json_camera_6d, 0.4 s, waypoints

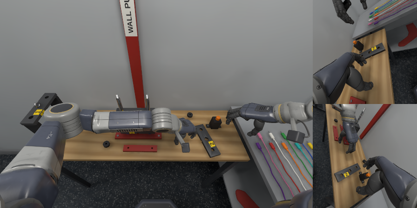R 329 91 526, 0 63 78, -73 -53 43, 68, tips 15 6 124, 24 88 126, 7 89 126, -10 40 66, -22 39 59. L 127 160 608, 2 67 74, -88 36 -31, 64, tips 15 -7 124, 24 -86 125, 6 -86 125, -10 -41 66, -22 -39 60. Base. Head 0 48. Camera 1416, 0 -67 -74
{"right": {"position": [0.329, 0.091, 0.526], "rotation": [-0.684, 0.566, -0.461, -0.730, -0.534, 0.427], "gripper": 0.068, "thumb": [0.015, 0.006, 0.124], "index": [0.024, 0.088, 0.126], "middle": [0.007, 0.089, 0.126], "ring": [-0.010, 0.040, 0.066], "little": [-0.022, 0.039, 0.059]}, "left": {"position": [0.127, 0.160, 0.608], "rotation": [0.477, 0.649, -0.593, -0.879, 0.364, -0.308], "gripper": 0.064, "thumb": [0.015, -0.007, 0.124], "index": [0.024, -0.086, 0.125], "middle": [0.006, -0.086, 0.125], "ring": [-0.010, -0.041, 0.066], "little": [-0.022, -0.039, 0.060]}, "base": [0.000, 0.000, 0.000], "head": [0.000, 0.832]}

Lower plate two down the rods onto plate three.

{"right": {"position": [0.301, 0.121, 0.588], "rotation": [-0.316, 0.763, -0.564, -0.948, -0.267, 0.171], "gripper": 0.068, "thumb": [0.015, 0.006, 0.124], "index": [0.024, 0.088, 0.126], "middle": [0.007, 0.089, 0.126], "ring": [-0.010, 0.040, 0.066], "little": [-0.021, 0.039, 0.059]}, "left": {"position": [-0.011, 0.150, 0.545], "rotation": [0.663, 0.551, -0.507, -0.749, 0.493, -0.444], "gripper": 0.063, "thumb": [0.016, -0.008, 0.124], "index": [0.023, -0.086, 0.125], "middle": [0.006, -0.086, 0.125], "ring": [-0.010, -0.041, 0.066], "little": [-0.021, -0.040, 0.060]}, "base": [0.000, 0.000, 0.000], "head": [0.002, 0.832]}
